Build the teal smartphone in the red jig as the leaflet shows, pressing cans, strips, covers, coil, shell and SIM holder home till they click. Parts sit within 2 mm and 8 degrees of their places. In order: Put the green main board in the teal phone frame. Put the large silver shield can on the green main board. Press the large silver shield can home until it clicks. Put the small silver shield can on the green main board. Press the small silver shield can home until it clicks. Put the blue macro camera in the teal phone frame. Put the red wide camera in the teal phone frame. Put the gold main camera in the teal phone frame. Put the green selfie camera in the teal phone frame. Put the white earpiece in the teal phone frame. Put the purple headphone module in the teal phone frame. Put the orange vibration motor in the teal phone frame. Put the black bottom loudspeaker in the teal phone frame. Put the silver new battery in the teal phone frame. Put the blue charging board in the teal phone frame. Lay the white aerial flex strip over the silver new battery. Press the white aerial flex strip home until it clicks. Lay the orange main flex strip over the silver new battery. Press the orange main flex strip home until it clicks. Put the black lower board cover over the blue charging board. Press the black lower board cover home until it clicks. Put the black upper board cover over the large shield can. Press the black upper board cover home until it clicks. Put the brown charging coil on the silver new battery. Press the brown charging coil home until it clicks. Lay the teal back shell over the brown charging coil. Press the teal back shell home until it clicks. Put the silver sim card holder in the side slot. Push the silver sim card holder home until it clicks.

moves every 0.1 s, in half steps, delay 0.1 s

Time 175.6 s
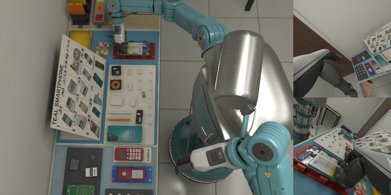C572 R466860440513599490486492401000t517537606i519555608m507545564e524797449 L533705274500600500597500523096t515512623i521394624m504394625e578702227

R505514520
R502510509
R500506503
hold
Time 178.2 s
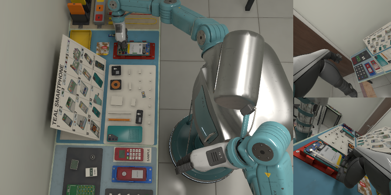C572 R467864442515599492486494401000t518537606i519556608m507545564e522798447 L533705274500600500597500523096t515512623i521394624m504394625e578702227

hold
Rt501502499i500498499
Rt500500501i500499500
Rt500499500i500501500
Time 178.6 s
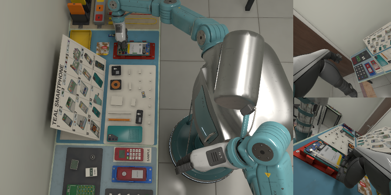C572 R467864442515599492486494401000t518537606i519555608m507545564e522798447 L533705274500600500597500523096t515512623i521394624m504394625e578702227

Rt500498500i500502500
Ri500503500
Ri500503500m500499504
R500498500m500499507
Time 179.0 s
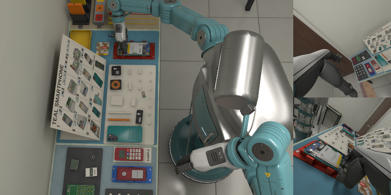C572 R467864442515599492486494401001t518535606i519558608m507544565e522798447 L533705274500600500597500523096t515512623i521394624m504394625e578702227

R500492500m500499507
R501488499500502500500m500500505
R501492499500506500500m500500503
R501494501500516500500m500500502
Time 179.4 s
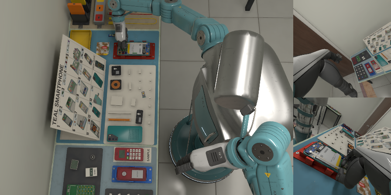C572 R467862442514599492484494401002t518535606i519559608m507544573e523798448 L533705274500600500597500523096t515512623i521394624m504394625e578702227

R506492503501528501500
R511490503501540501500
R517492501503552500500e584482545
R520492501503562500500
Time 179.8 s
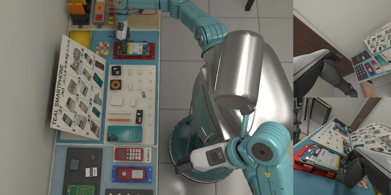C572 R469861442512599490457496410001t518535606i519559608m507543574e537796455 L533705274500600500597500523096t515512623i521394624m504394625e578702227

R523494501503566500500
R525496504503568500500
R528500504501570499500
R525500504501568499500
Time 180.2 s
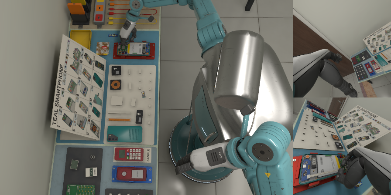C572 R474859443506599488419498442001t518535606i519559608m507543574e556792461 L533705274500600500597500523096t515512623i521394624m504394625e578702227

R525502504501564499500
R521502502501558499500
R518502502501552499500
R515502502501544499500
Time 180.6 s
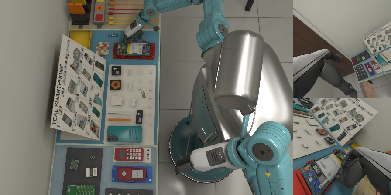C572 R478859444502599488402499481001t518535606i519559608m507543574e568789461 L533705274500600500597500523096t515512623i521394624m504394625e578702227

R513504502500536500500
R507504502500526500500
R503504500499516499500
R501504501500510497500
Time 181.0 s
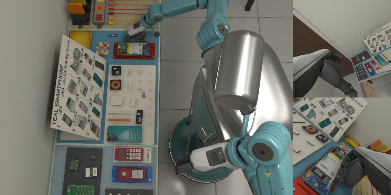C572 R480860444499599487400499501001t518535606i519559608m507543574e573794458 L533705274500600500597500523096t515512623i521394624m504394625e578702227

hold
hold
hold
R502508496t500497500i499502500
R503514492501502501500
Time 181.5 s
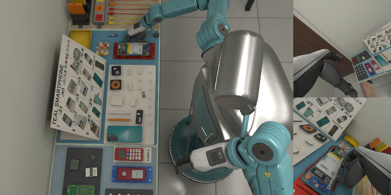C572 R480860444500599488400500504002t518535606i519559608m507543574e574795458 L533705274500600500597500523096t515512623i521394624m504394625e578702227

R505512493
R503510497i500501500
R500508500
R500508500
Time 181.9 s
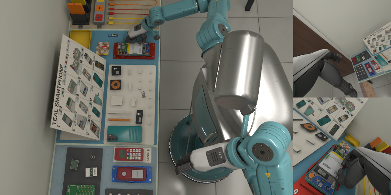C572 R481863443499599488400500505005t517532606i518561608m507543574e574796456 L533705274500600500597500523096t515512623i521394624m504394625e578702227

R500508500
R500512500
R501516501t500500501
R503518500
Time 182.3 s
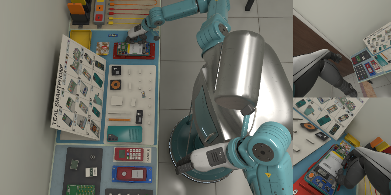C572 R480864443498599488400499505005t517532605i518561607m507543574e574797456 L533705273500600500597500523096t515512623i521394624m504394625e578702227

R503520500
R503522500t500500502i499502502
hold
R503520500
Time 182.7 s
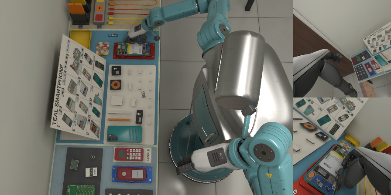C572 R480864443498599488400498505004t517533605i518561607m507543574e574797456 L534705273500600500597500523096t515512623i521394624m504394625e578702227

R503508500t500499503i499502503
R503496500t501499503
R501492501
R500490503
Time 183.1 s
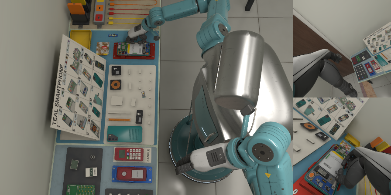C572 R481863443499599488400500504005t518533607i518562609m507543574e574796456 L533705274500600500597500523096t515512623i521394624m504394625e578702227

R500488506t500500499i500500499
R500488508
R500492508i500499499
R501496507
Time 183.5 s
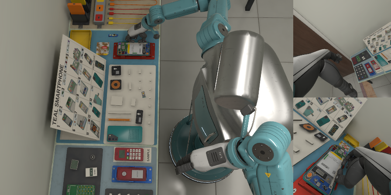C572 R481861445499599488400500504006t518532607i518562608m507543574e575795457 L533705274500600500597500523096t515512623i521394624m504394625e578702227

R501498504
hold
hold
hold
R500500500e502516490
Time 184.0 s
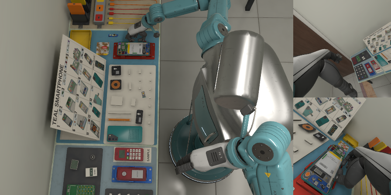C572 R481860445499599488400500505005t518532607i518562608m507543574e575794457 L533705274500600500597500523096t515512623i521394624m504394625e578702227

Re511544471
Re512566454
R499500501e507572445
Re500572441
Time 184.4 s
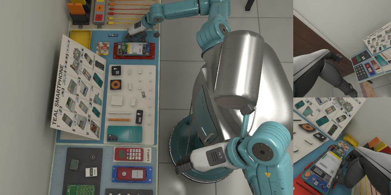C572 R481860445499599488400500505005t518532607i518562608m507543574e577806449 L533705274500600500597500523096t515512623i521394624m504394625e578702227

Re493568436
R501500501e488564433
Re488544451
R500500500
